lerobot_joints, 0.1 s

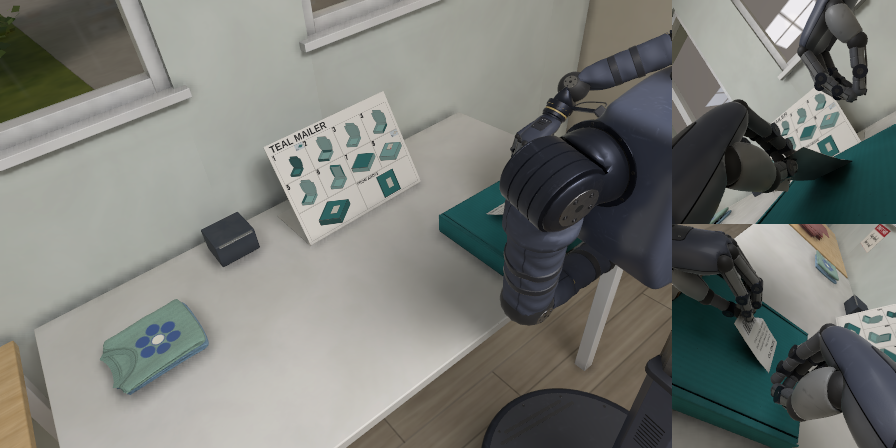R joints 86 50 -114 96 136 -42 -80, 467 -142 143, -2 15 -99, -9 99 15, 0, tips 15 41 123, 21 53 125, 4 54 125, -12 56 122, -27 59 110. L joints 9 -5 -82 82 -87 -104 89, 381 -61 118, 79 33 -52, -49 -18 -85, 0, tips 15 -42 124, 22 -52 125, 4 -55 125, -12 -48 121, -28 -51 109. Torso joints 784. Base. Camera -322 664 902, 74 -24 -63, -41 -90 -14
{"right_j1.pos": 85.9, "right_j2.pos": 49.8, "right_j3.pos": -113.8, "right_j4.pos": 96.1, "right_j5.pos": 135.6, "right_j6.pos": -41.7, "right_j7.pos": -79.9, "right_grip.pos": 0, "right_thumb_x.pos": 15.5, "right_thumb_y.pos": 41.4, "right_thumb_z.pos": 122.7, "right_index_x.pos": 21.0, "right_index_y.pos": 53.2, "right_index_z.pos": 124.5, "right_middle_x.pos": 3.9, "right_middle_y.pos": 54.1, "right_middle_z.pos": 124.7, "right_ring_x.pos": -12.2, "right_ring_y.pos": 56.4, "right_ring_z.pos": 121.6, "right_little_x.pos": -27.0, "right_little_y.pos": 58.7, "right_little_z.pos": 109.6, "left_j1.pos": 9.1, "left_j2.pos": -5.2, "left_j3.pos": -82.2, "left_j4.pos": 81.7, "left_j5.pos": -86.8, "left_j6.pos": -103.9, "left_j7.pos": 89.3, "left_grip.pos": 0, "left_thumb_x.pos": 15.1, "left_thumb_y.pos": -41.8, "left_thumb_z.pos": 124.2, "left_index_x.pos": 21.5, "left_index_y.pos": -52.0, "left_index_z.pos": 125.4, "left_middle_x.pos": 4.4, "left_middle_y.pos": -54.9, "left_middle_z.pos": 124.8, "left_ring_x.pos": -12.1, "left_ring_y.pos": -48.3, "left_ring_z.pos": 120.9, "left_little_x.pos": -27.7, "left_little_y.pos": -50.8, "left_little_z.pos": 109.0, "t1.pos": 784.4, "forward.pos": 0.0, "left.pos": 0.0, "turn_left.pos": 0.0}

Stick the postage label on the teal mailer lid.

{"right_j1.pos": 87.6, "right_j2.pos": 45.7, "right_j3.pos": -116.7, "right_j4.pos": 96.4, "right_j5.pos": 134.1, "right_j6.pos": -38.8, "right_j7.pos": -77.2, "right_grip.pos": 2, "right_thumb_x.pos": 15.0, "right_thumb_y.pos": 37.7, "right_thumb_z.pos": 123.9, "right_index_x.pos": 21.0, "right_index_y.pos": 55.9, "right_index_z.pos": 125.3, "right_middle_x.pos": 3.9, "right_middle_y.pos": 55.4, "right_middle_z.pos": 125.8, "right_ring_x.pos": -12.2, "right_ring_y.pos": 56.7, "right_ring_z.pos": 121.6, "right_little_x.pos": -27.0, "right_little_y.pos": 58.6, "right_little_z.pos": 109.6, "left_j1.pos": 8.7, "left_j2.pos": -5.3, "left_j3.pos": -82.5, "left_j4.pos": 81.2, "left_j5.pos": -87.0, "left_j6.pos": -104.2, "left_j7.pos": 89.8, "left_grip.pos": 0, "left_thumb_x.pos": 15.8, "left_thumb_y.pos": -50.5, "left_thumb_z.pos": 121.4, "left_index_x.pos": 20.6, "left_index_y.pos": -44.6, "left_index_z.pos": 122.4, "left_middle_x.pos": 4.5, "left_middle_y.pos": -52.1, "left_middle_z.pos": 123.4, "left_ring_x.pos": -12.1, "left_ring_y.pos": -48.1, "left_ring_z.pos": 120.7, "left_little_x.pos": -27.7, "left_little_y.pos": -50.7, "left_little_z.pos": 109.0, "t1.pos": 781.6, "forward.pos": 0.0, "left.pos": 0.0, "turn_left.pos": 0.0}
